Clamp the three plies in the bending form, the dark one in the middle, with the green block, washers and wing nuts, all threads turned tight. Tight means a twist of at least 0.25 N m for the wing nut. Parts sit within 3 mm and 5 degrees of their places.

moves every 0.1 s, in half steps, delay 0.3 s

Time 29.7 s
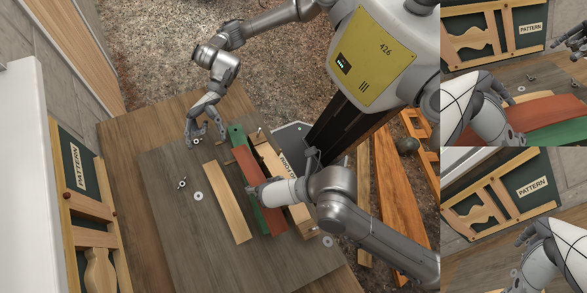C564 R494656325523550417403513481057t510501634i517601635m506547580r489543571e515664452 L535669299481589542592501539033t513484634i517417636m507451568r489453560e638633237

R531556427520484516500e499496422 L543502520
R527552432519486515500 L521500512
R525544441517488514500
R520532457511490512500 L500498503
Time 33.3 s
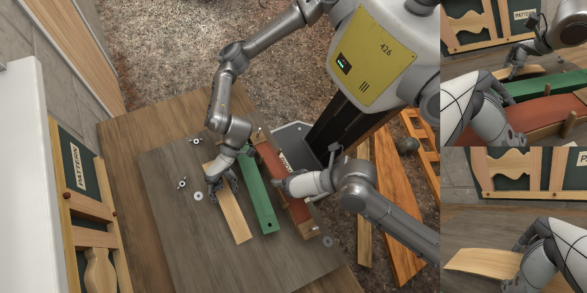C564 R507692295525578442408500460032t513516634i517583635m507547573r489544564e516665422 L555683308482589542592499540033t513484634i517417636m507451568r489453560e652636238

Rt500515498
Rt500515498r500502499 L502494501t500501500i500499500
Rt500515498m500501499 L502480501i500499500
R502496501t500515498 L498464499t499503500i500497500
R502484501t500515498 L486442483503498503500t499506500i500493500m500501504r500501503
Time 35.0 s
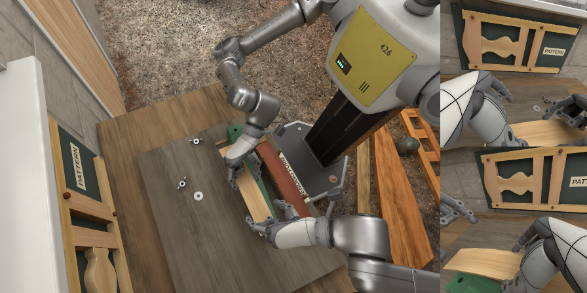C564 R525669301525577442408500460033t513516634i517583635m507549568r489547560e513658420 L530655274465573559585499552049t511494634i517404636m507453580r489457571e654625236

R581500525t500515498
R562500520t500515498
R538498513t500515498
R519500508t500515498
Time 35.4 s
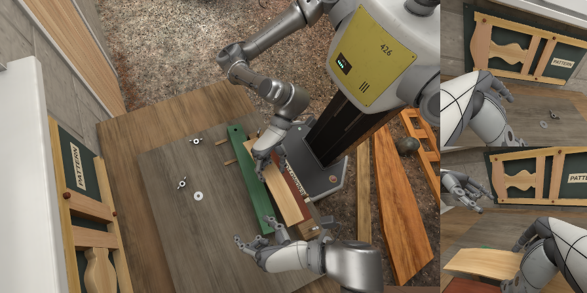C564 R545669307524577442408500461033t513516634i517583635m507549568r489547560e516663417 L523654265459567562583499556049t511494634i517404636m507453580r489457571e651630236

R507500504500500500500t500515498
Rt500515498
Rt500515498
Rt500515498
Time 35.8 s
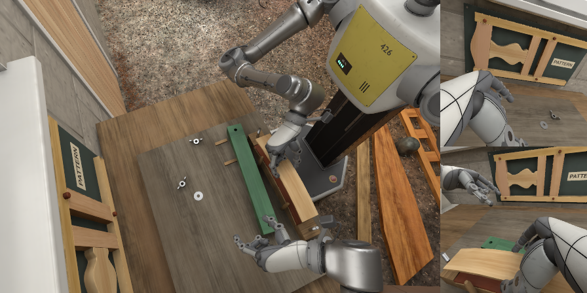C564 R554669310525577442408500461033t513516634i517583635m507549568r489547560e518664414 L523654265459567562583499556049t511494634i517404636m507453580r489457571e651630236

R500508503503500500500t500515498
R500522503504500501500t500515498
R500534503t500515498
R502540504t500515498e513526516
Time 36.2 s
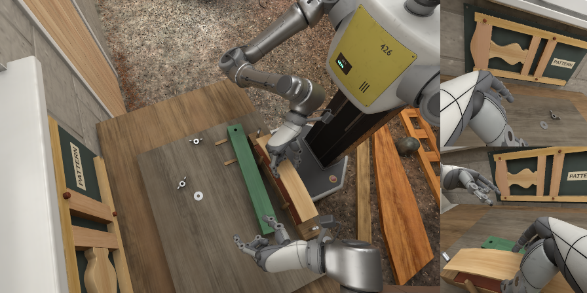C564 R554669310525577442408500461033t513516634i517583635m507549568r489547560e518664414 L523654265459567562583499556049t511494634i517404636m507453580r489457571e651630236

R502536504t500515498
R502526501t500515498
R503514500t500515498
R504506498t500515498 L502498501
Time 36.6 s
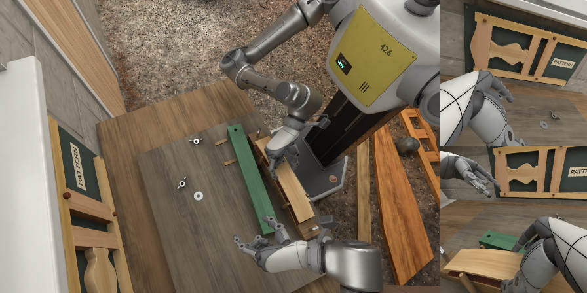C564 R554676310524579443408500461033t513516634i517583635m507549568r489547560e520667416 L523654265459567562583499556049t511494634i517404636m507453580r489457571e651630236

R503504500498502499500t500515498
R500504503496502499500t500515498
R499504504496500499500t500515498
R499502504t500515498
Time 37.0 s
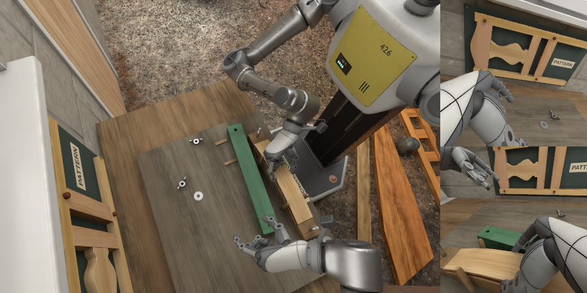C564 R555681309524579443408500461033t513516634i517583635m507549568r489547560e521670417 L523654265459567562583499556049t511494634i517404636m507453580r489457571e651630236

Rt500515498
Rt500515498
Rt500515498
Rt499515498
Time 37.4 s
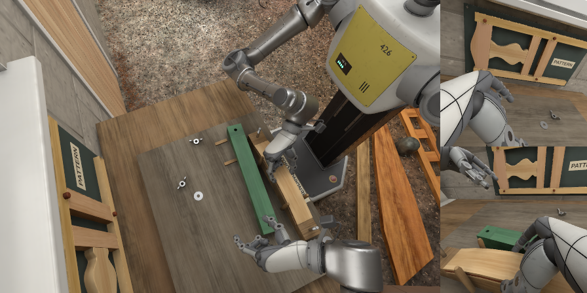C564 R554682309525577442408500462033t513516634i517582635m507549568r489547560e522671419 L523654265459567562583499556049t511494634i517404636m507453580r489457571e651630236

Rt499515498
Rt499515498 Lt500502500i501497500m500500505r500500501
Rt499515498 Lt499507501i503492501m499497522r500502514
Rt499515498 Lt498512500i506488500m498474545r498489542
Rt499515498 Lt498513499i507490500m499449547r497458557
Rt499515498 Lt499509498i505492498m501440530r498432542
Rt499515498 Lt499505499r500442517
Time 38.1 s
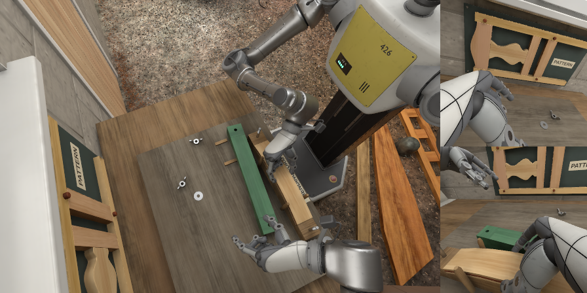C564 R554682309525577442408500462033t513516634i517582635m507549568r489547560e522671419 L523654265459567562583499556057t510498635i519398636m506453595r489459580e651630236

Rt499515498 Li501497499m501481500r502473502
Rt499515498 Lr502490498
Rt500511499i501489498 Lt501496501i500505501m500502500r501499499
Rt500504500i500496500 Lt501493501i500509501m500507500r500503499
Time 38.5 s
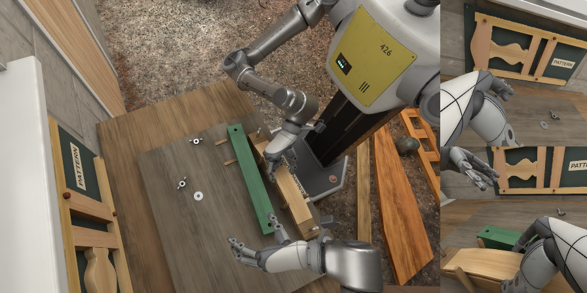C564 R554682309525577442408500462033t513516634i517582635m507549568r489547560e522671419 L523654265459567562583499556104t509510633i525388635m506391636r487392633e651630236

R502496504t500499500i500501500 L502498504499498502500t502490500i500511500m500510500r500508500
Lt502490500i500510500m500510500r500510500
R502496501t500499500i500501500 Lt502490500i500510500m500510500r500511500
R502484501 Lt502490500i500506500m500511500r500511500
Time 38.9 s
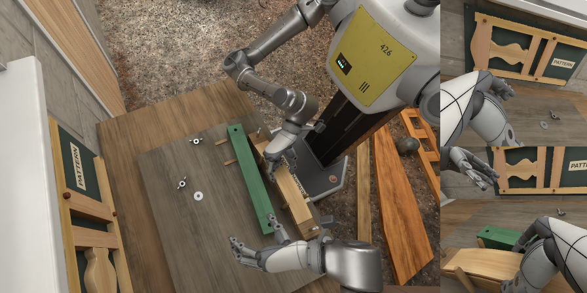C564 R554682309525577442408501462034t513515634i517583636m507549568r489547560e522671419 L523654265459567561583500556094t510505634i525395636m506393635r488391632e651630236

R497468503t499497500i500503500 L502498504t501495500i500505500m500505500r500504500
R478452505498496499500t499494500i500508500m500499504r500499503 L503504518500504500500t501496500i500504500m500505500r500504500
R457442506496494499500t499492500i500511500m500498507r500499505e472466518 L504514537498508499500t500498500i500502500m500501500r500504500
R434440508496492499500t499495500i500508500m500498508r500499506e468462533 L506528562497512497500t500493500i500504500m500502500
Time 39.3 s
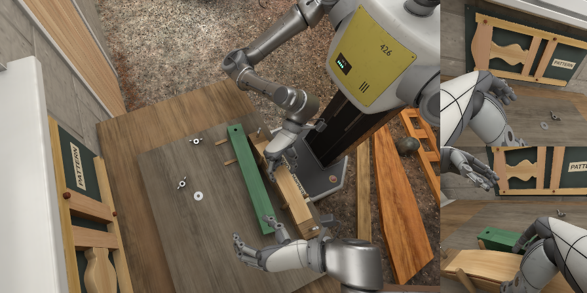C564 R554679309525577442408500462037t512513634i516585636m507549568r489547560e521670419 L523654265458567561582500557069t512492634i525406635m506406635r489405632e651630236

R420444509494488498500m500500507r500499506e468460546 L510536583497516497500t500498500i500501500m500501500r500501500
R411450507494486498500m500500505r500499505e468460551 L512542595496518499500t500496500i500503500m500502500r500501500
R408460508494488498500m500500504r500498504e474464551 L514544600496518499500t500502500i500499500m500501500
R404468509494488498500m500500502e479470548 L514544600497518497500
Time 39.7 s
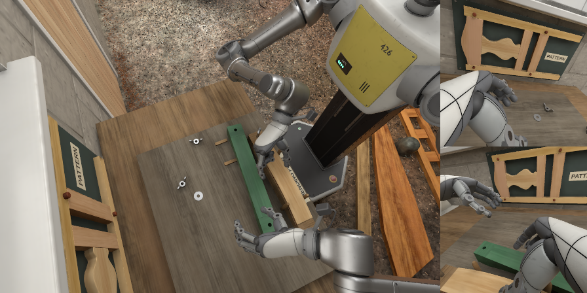C564 R543667310528576441410500457048t511506634i516595636m507546575r489545566e515663422 L525659275463568563586500551061t512487634i525410635m506409635r489409632e650632237

R403474511494486498500e484474544 L514544600497518497500i500499500
R401482510493486496500r500500501e490480538 L512542595496518499500
R400488508493488496500e493486528 L511538587496518499500
R399492510493488496500e496490515 L509530564496514499500
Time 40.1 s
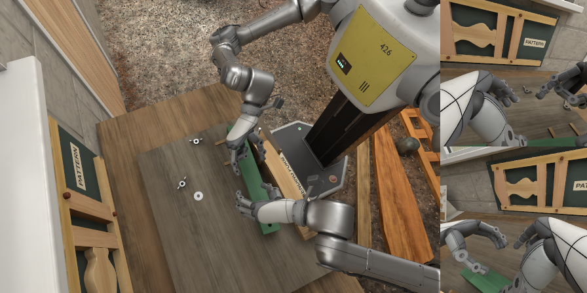C564 R523659311536573442415500448049t511506634i516596636m507547580r489543571e509655433 L527669296472571565592500539062t512488634i525410635m506410635r489410632e645639238

R401492510495486496500e497494503 L506518543498508499500
R408494508494488498500 L505506522500504500500
R420494506494490498500 L504500508
R441494506496492499500
